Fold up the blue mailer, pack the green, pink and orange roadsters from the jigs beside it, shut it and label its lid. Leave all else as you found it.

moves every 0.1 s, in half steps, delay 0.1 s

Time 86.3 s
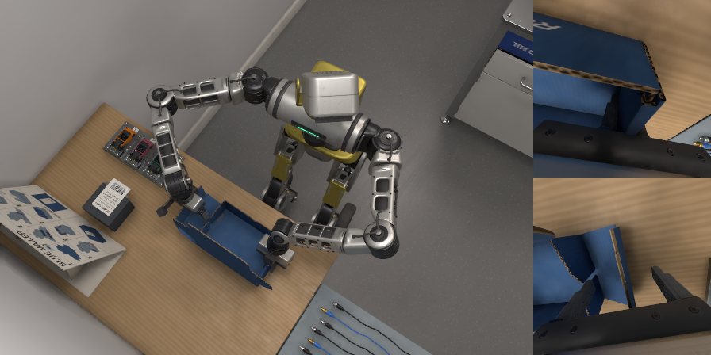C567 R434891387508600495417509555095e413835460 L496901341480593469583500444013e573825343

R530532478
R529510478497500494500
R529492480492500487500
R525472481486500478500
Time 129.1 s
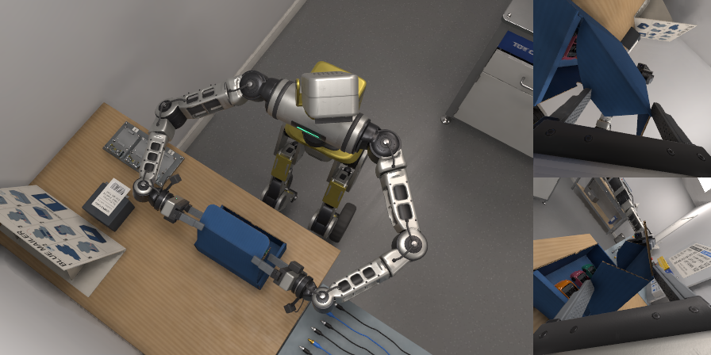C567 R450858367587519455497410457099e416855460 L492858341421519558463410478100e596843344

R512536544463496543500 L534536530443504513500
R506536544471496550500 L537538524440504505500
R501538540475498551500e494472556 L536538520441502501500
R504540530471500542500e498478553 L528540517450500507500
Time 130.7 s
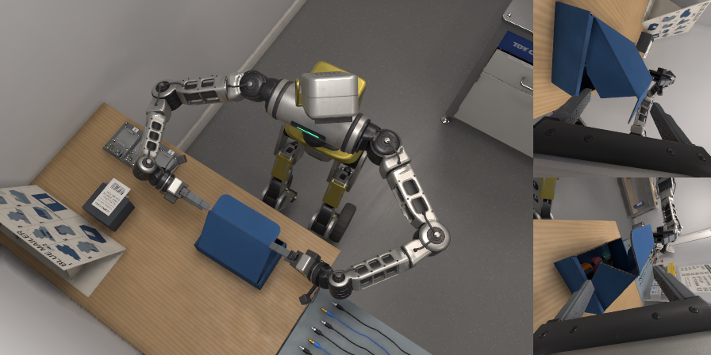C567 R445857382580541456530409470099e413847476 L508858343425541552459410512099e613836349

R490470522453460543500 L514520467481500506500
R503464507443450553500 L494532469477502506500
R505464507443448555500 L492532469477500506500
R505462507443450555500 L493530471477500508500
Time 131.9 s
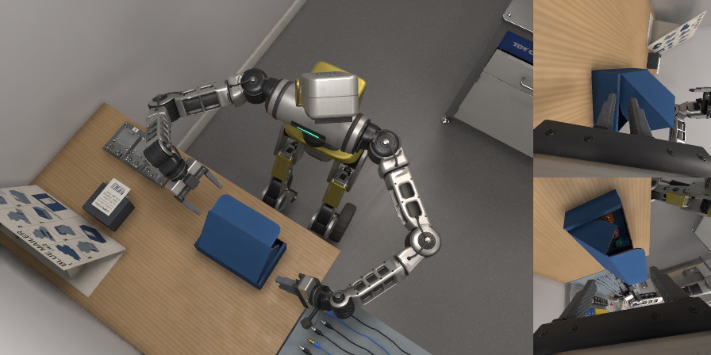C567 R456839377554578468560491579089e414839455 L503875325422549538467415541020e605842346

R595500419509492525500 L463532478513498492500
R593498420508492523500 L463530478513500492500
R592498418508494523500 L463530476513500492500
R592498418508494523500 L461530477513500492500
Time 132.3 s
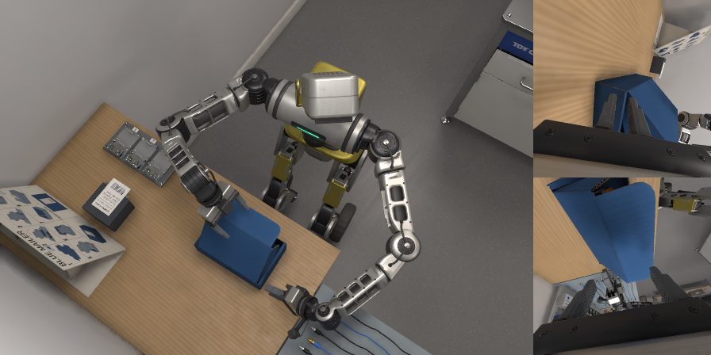C567 R476839359540588477556497583089e425830430 L495881320425550543461414533020e592845344

R588498425508492523500 L464528480511500494500
R556500453505496513500 L477516488507498497500
R519500482 L493506495
R498500498498502500500
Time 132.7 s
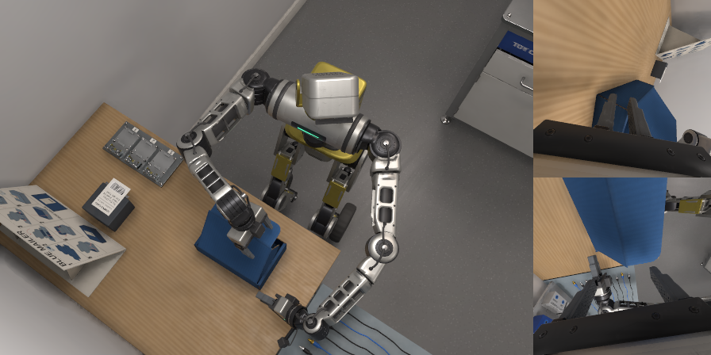C567 R491839347529594483553500585089e444820412 L489886316426550546458413526020e577847344

hold
R500504498 L496502503
R500514500 L471514520
R502526502 L444528537
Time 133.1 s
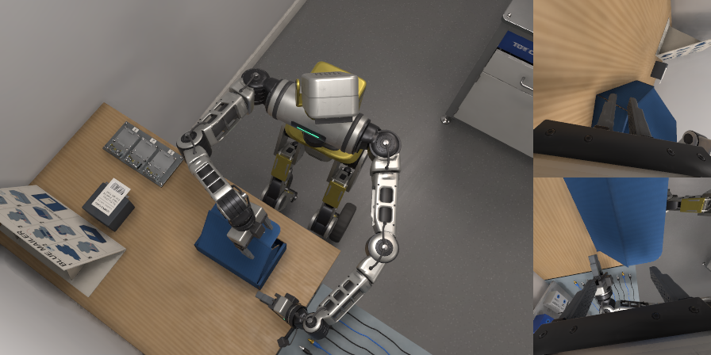C567 R491840347529594482553500585089e443821413 L487887318426550546458413526020e577848344

R502534502 L429536546
R502536500 L435532545
R502534500504500497500 L464520535
R502536502507500495500 L494506523
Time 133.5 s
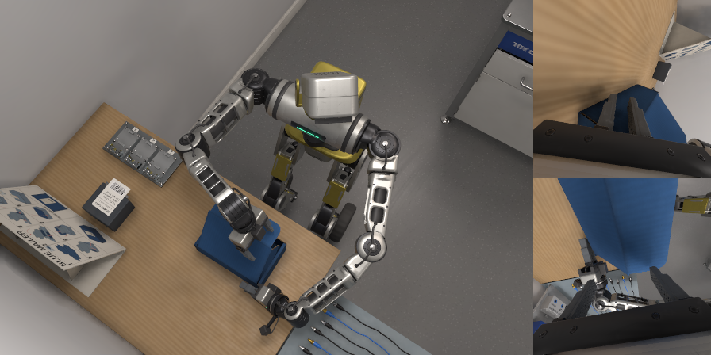C567 R491847347529594483553499585089e442825413 L474893327426550546458413526020e570852346

R505546505511500494500 L508502511500500500500
R508554511513500492500
R506554511513500492500
R504554509513500492500
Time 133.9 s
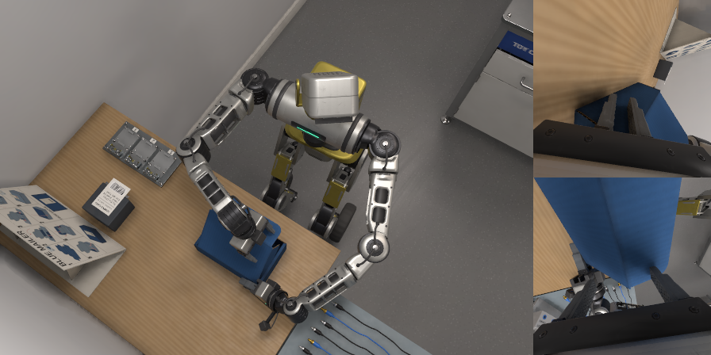C567 R493858349535593491553489584089e441832413 L475894329427550546458413526020e572852345

R503552506515500491500
R500548502511500494490
R500538500498500502500
R497526496484500511494
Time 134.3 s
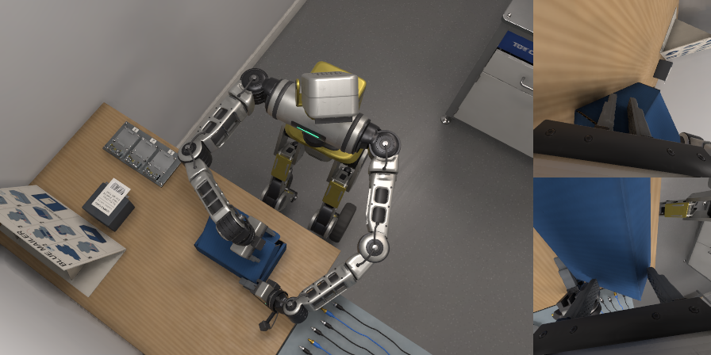C567 R493866350539592498552480583080e441836413 L475894329426550546458413526020e572852345

R494516491480500512500
R492512489483500509500
R494508491491500506500
hold
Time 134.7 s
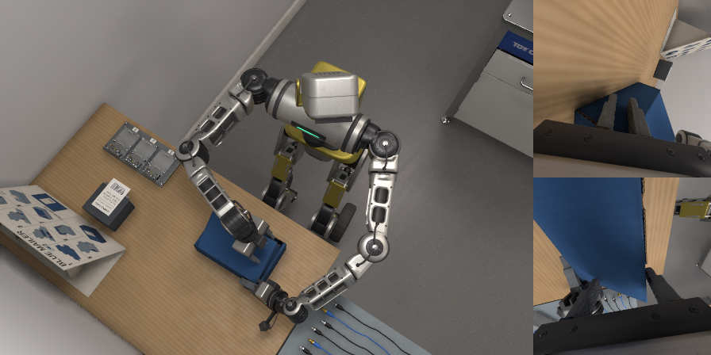C567 R493869349533593488552493585075e439838415 L475894328426550546458413526020e572852345

hold
R497502496498500502494
hold
hold
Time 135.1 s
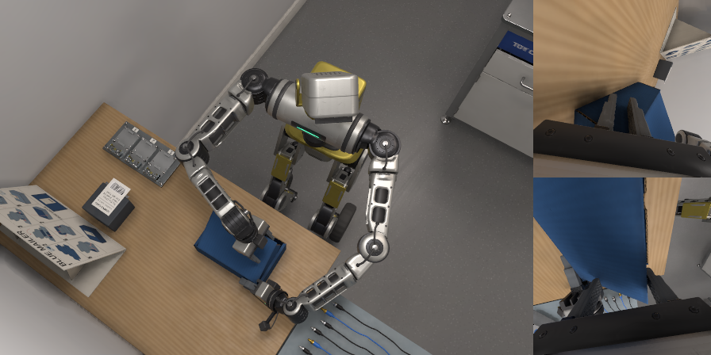C567 R493869349533594488552493585070e439838415 L475894328426550546458413526020e572852345

hold
R497504496496502503500
R498512500487502508500
R501520504478502514500
R503524506474500515500 L500500502
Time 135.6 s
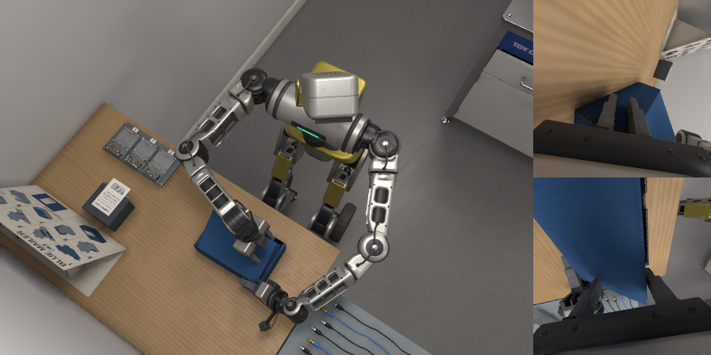C567 R493870349531594485553497585070e438838415 L475894328426550546458413526020e572852345

R503528506474500515500
R503526506476500515500
R503524506480500514500
R503518504486500511500
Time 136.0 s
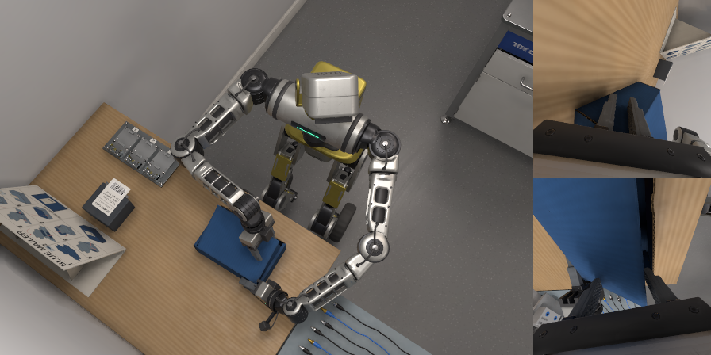C567 R494875351521592468552517583070e434840419 L475893328427550546458413526020e572852345

R500514502491500506500
R500508500494498503500
hold
hold
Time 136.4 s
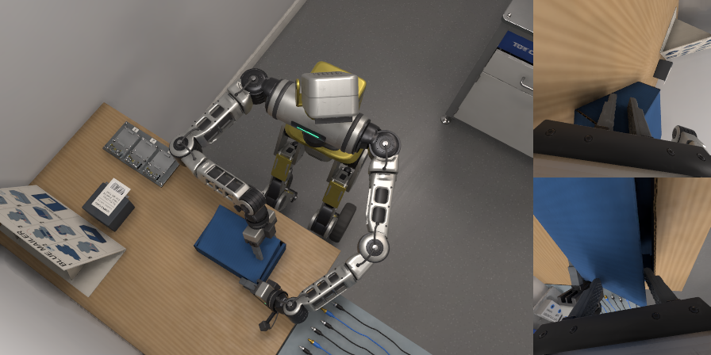C567 R494877351516590460551527582070e433841421 L475893328427550546458413526020e572852345

R498508498496500503500
R500512500494500503510
R503510506507500497500
R506504511524500487516
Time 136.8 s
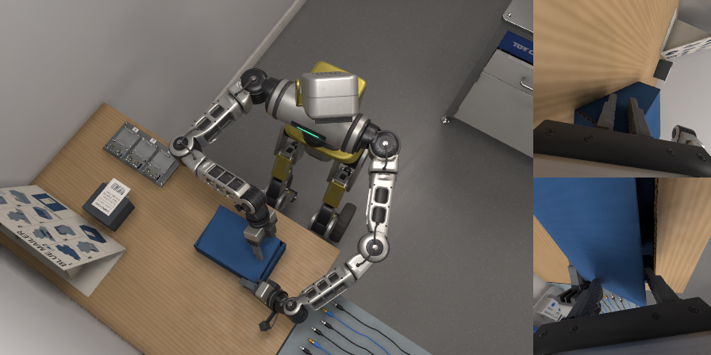C567 R495879352515590459551529581081e433842421 L475893328427550546458413526020e572852345

R509504517533500480500
R512504518533500480509
R511508516527500483500
R510510512520500488500
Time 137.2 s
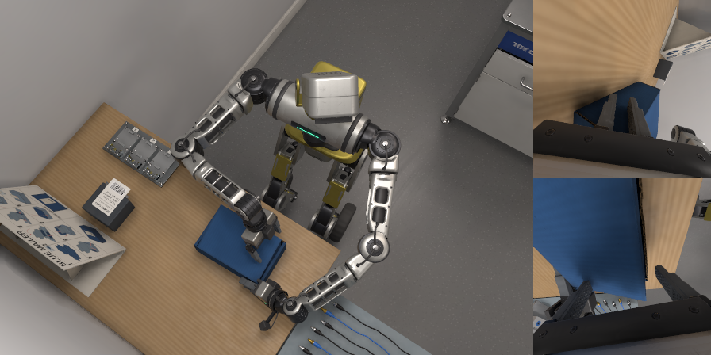C567 R496879355527594478553505585106e435843419 L475893329427550546458413526020e572852345

R508512509515498491500
R503514506511500494500
R503516504507500497500
R500516502
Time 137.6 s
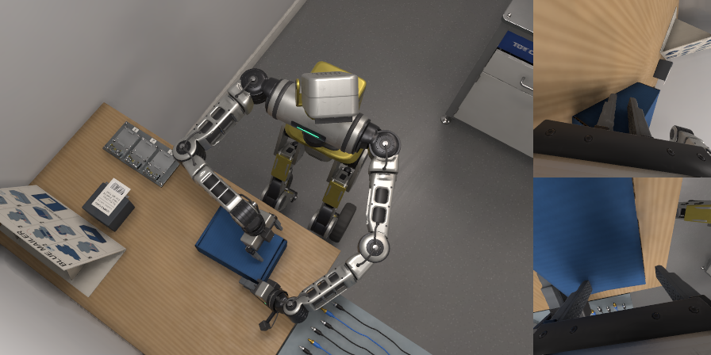C567 R497880356532594485553495585106e435844419 L475894329427550546458413526020e572852345

hold
R500504502 L500500498
R500486502 L494500489
R498470502 L490496479498500498504
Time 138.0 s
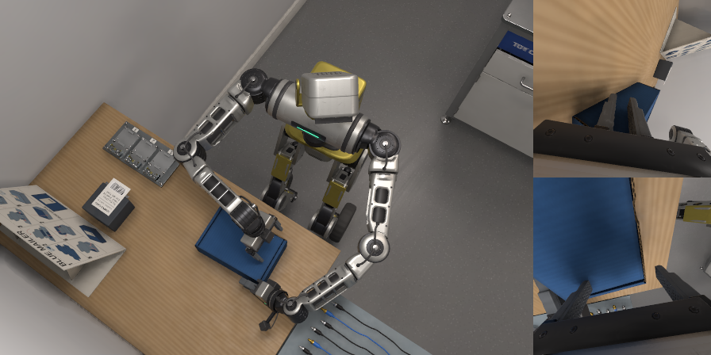C567 R497882356532594486553494585106e435845419 L475894328426550546458413526020e571852346

R482464499498500511500 L501470475492500489500
R463468499494500521500 L521442472486500478500e506430487
R453472499493502526500 L531426472485500472500
R451474499491502528500 L533426471485500472500
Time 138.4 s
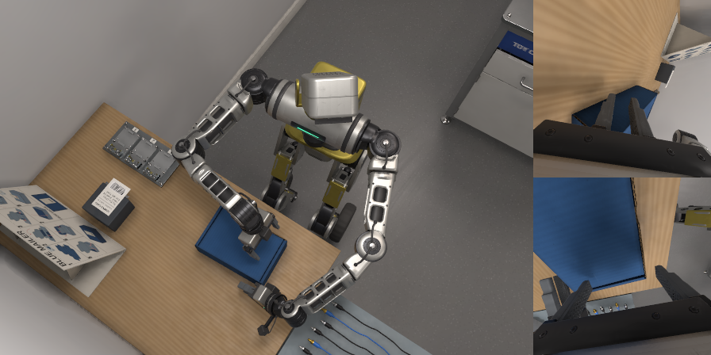C567 R493876356525596485553500585106e435840418 L476887323431558543451418531024e570845344

R451476499491500528500 L531426472483500473500
R455476500493500526500 L532430474483500475500
R471484499495502517500 L519456484
R490494500 L505486495497500494500
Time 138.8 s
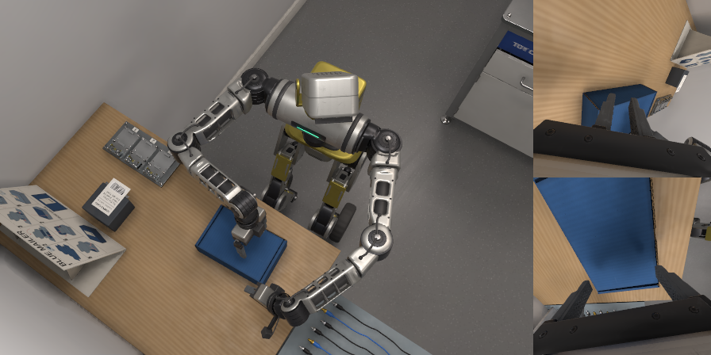C567 R482870356504598478552517584106e433832420 L484870317445576534435435540024e570827344

L500500498
hold
B499500500
B490500500
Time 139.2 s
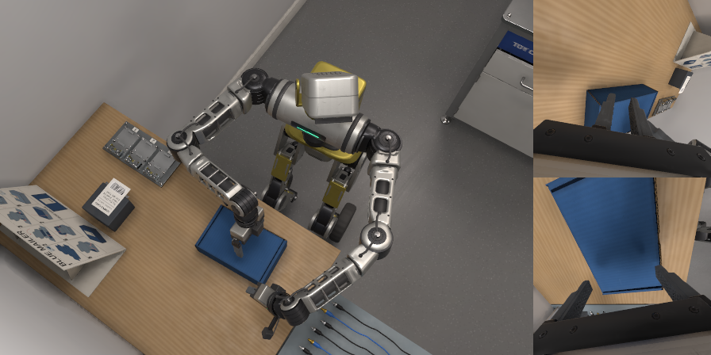C567 R482870356502597478552518583106e433832420 L484870317446577534435436540024e570827344

B475500500
B460500500
L503496506 B451500499
B451500499
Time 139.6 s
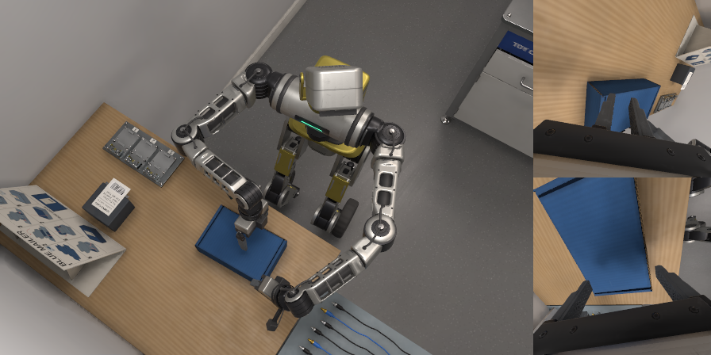C567 R488870366503598478552517583106e440832433 L490870327446577534435436540024e577827357

B460500500
B475500500
hold
hold
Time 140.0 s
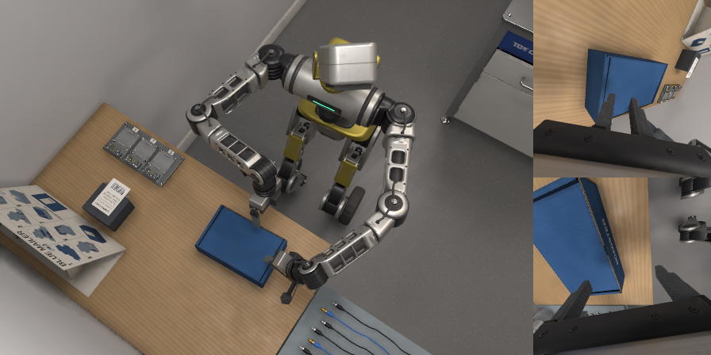C567 R495869380502597478552518583106e446832443 L497869340445577533435436541024e583827367

hold
hold
hold
hold
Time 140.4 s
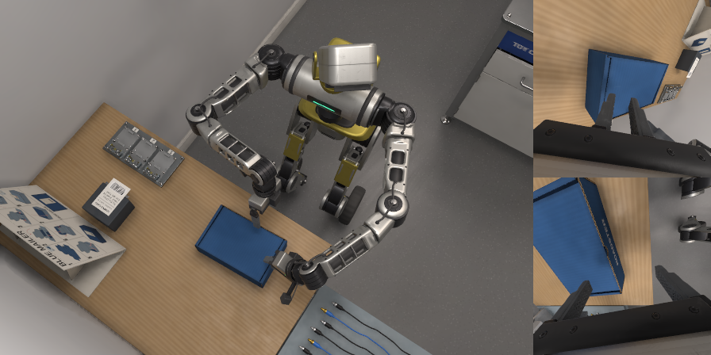C567 R495870379502597478552518583106e446832443 L497870340446577534435436541024e583827366

hold
R431500511486500513460 L507498495482494493500
R362500522472502526460 L514494489465486488500
R326498528467504531460 L516488489457484486500
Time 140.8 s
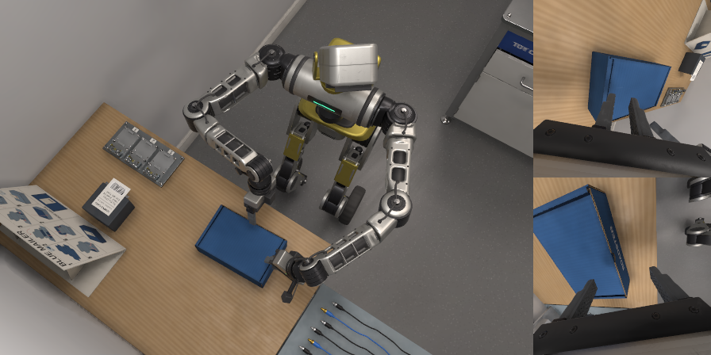C567 R485870380496596471551526582073e443832446 L498870338447581526431442544024e584826366

R330498528467502531464 L518490488457484486500
R332498527467502531500 L520490486457484486500
R334496529467502531500 L520490488459484485500
R339498532471502528500 L516488489463486485500
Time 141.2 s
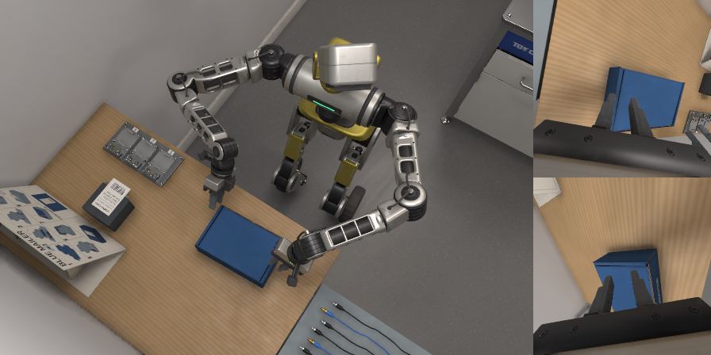C567 R449869386476583449544556570030e428834473 L501867336455589492421465550024e592815368

R348502537476504523500 L514490489469488485500
R364508548483504515500 L509496494479494488500
R378512555488504510500 L504500499488498488500
R385514558491504506500 L500500500492500487500
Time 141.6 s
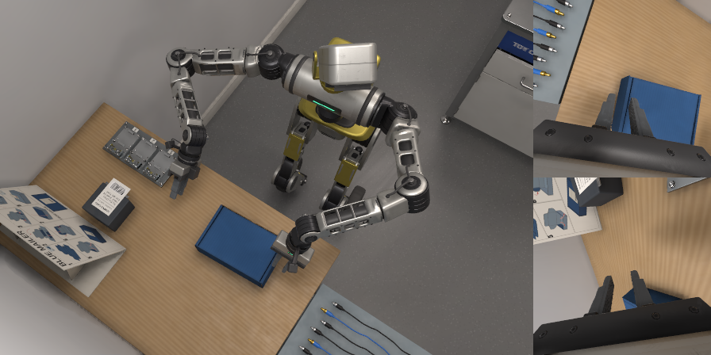C567 R418870395463569438535572559030e425837498 L504866335465589471415483550024e592806370

R385516558493504505500 L500500500493500487500
R385516560493504505500 L500500500494500489500
R385516560493504503500 L500500500494500489500
R387516560493506503500 L500500500494500489500
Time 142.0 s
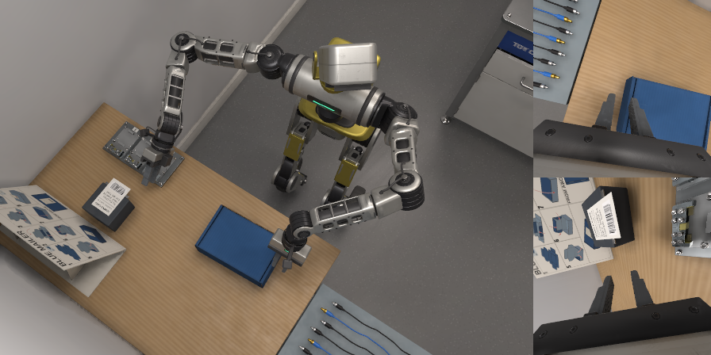C567 R394873408459564435534577554030e427837513 L504866335473590467414493550024e588804372

R392516555493506505500 L500500498494500489500
R433508535
R476502513 L500500500
hold
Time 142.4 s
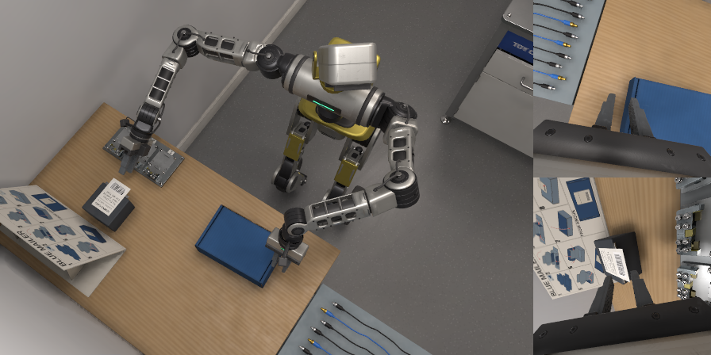C567 R376876417456560434534580550030e429836519 L504866334478591464414500550024e585803373

hold
hold
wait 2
L498502500
R500502498
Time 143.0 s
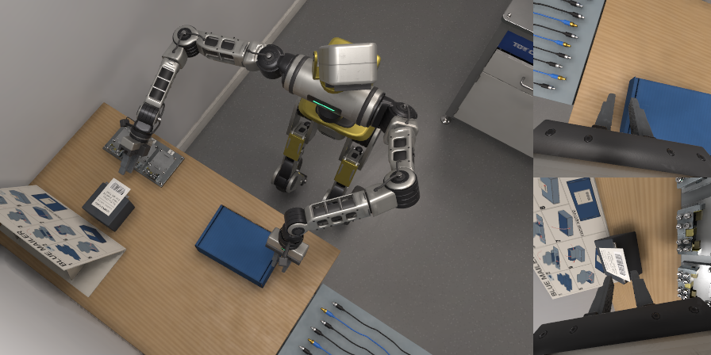C567 R376876417455560434533580550030e429836519 L504866335478591464414500550024e584803373

hold
hold
hold
R491524485494500503500
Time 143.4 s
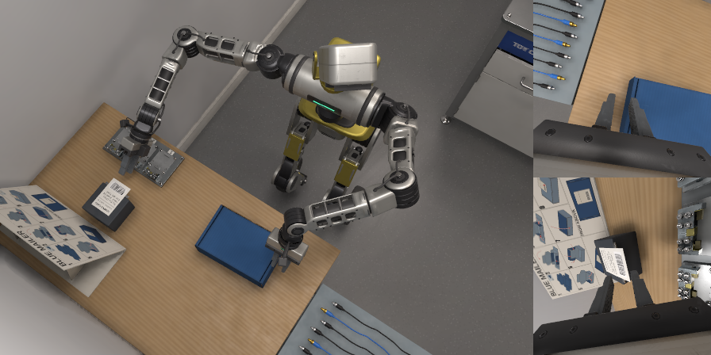C567 R376876417455560434533580550030e429836519 L504866335478591464414499550024e584803373

R482546471491500506500e491510471
R480544467
R480518471
R483512477
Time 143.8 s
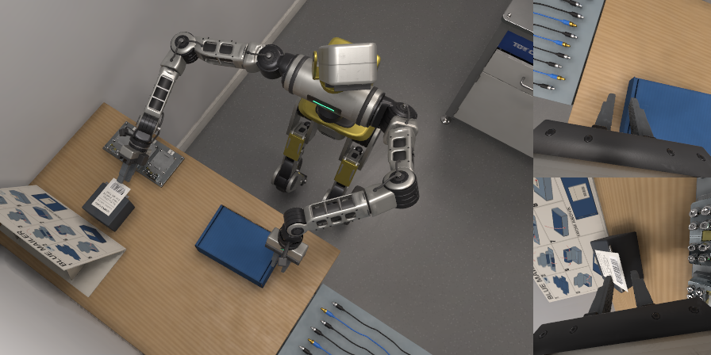C567 R372883411454556431531583547030e427838514 L504866335478591464414500550024e584803373

R485510476
R491506485
hold
hold
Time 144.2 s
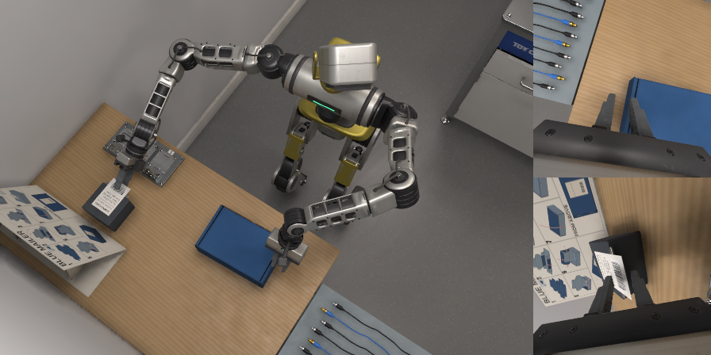C567 R370885407454557432531583547030e426840508 L504866335478591464414499550024e584803373

R500500500
R500500500498500500470
hold
R500500500
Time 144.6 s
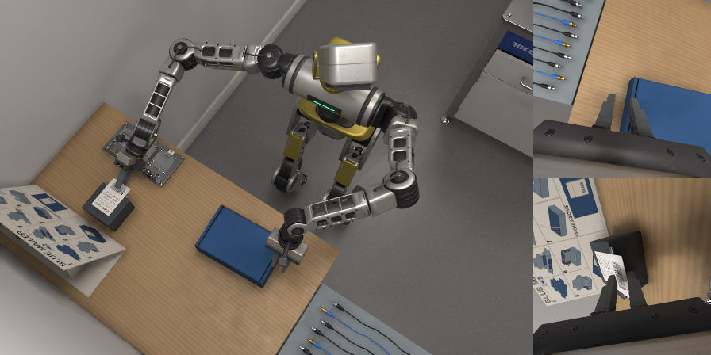C567 R370884407454556431531583546008e426840509 L504866335478591464414499550024e584803373

hold
hold
R503516506
R503506506 L498500498
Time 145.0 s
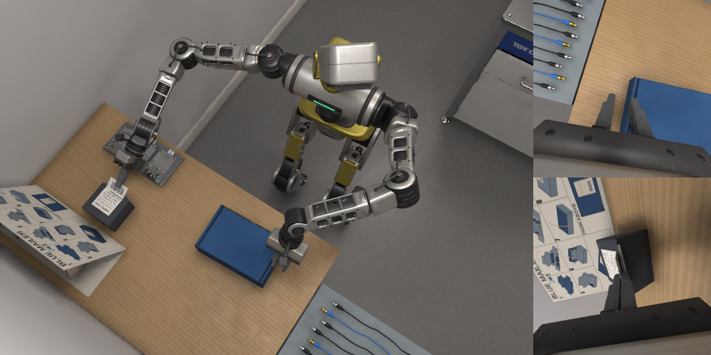C567 R369882407453553429530585544000e426840509 L504866335478591464414499550024e584803372

R503486506
R507462503
R522434490
R542426474
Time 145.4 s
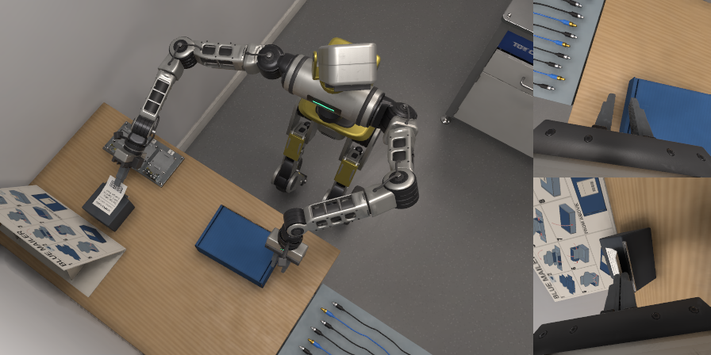C567 R371874406454555431531583546000e426838510 L504866335478591464414499551024e584803373

R558432463
R572442460
R596464458500498500500
R620486455500494500500e496496478
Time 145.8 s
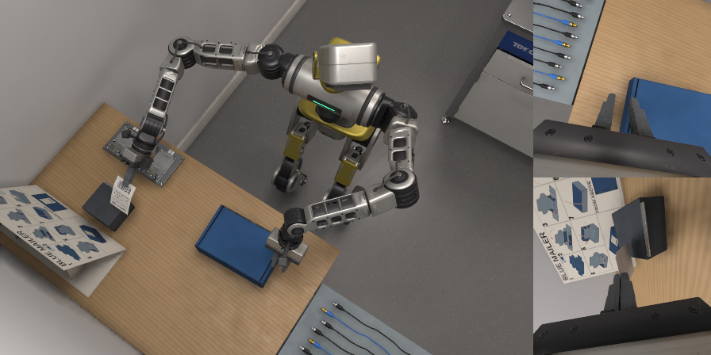C567 R387862398454556431531583546000e426836507 L504866335478591464414500550024e584803373

R632500455500494500500e496500470
R634500457498494502500e495500462
R636502456498494500500
R634502455498494500500
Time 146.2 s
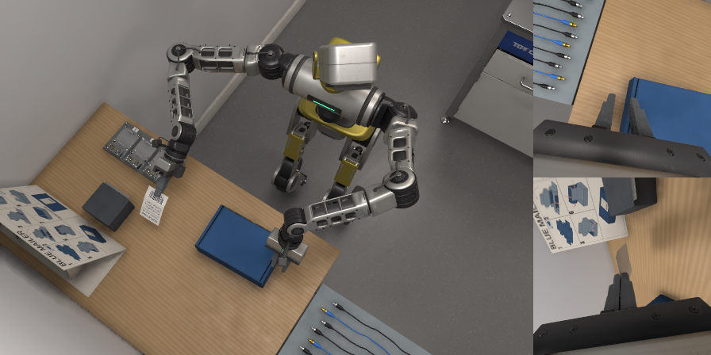C567 R412862390456555429528584547000e425836502 L504866335478591464414500550024e584803373

R623502453
R613506450
R608506447
R606508448
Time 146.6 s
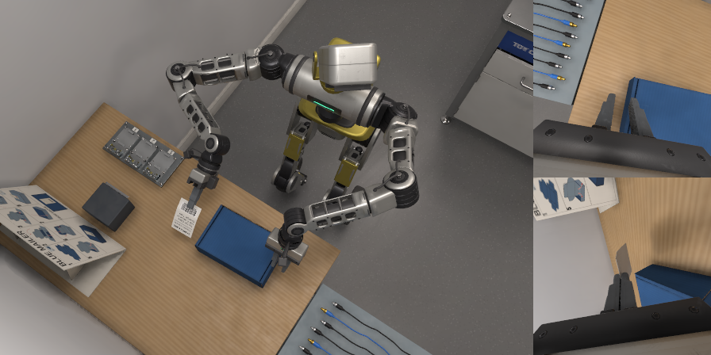C567 R438863380458554427527584547000e426838485 L504866334478591464414500550024e584803373

R606506448e531502396
R606506448
R606504448
R599506451
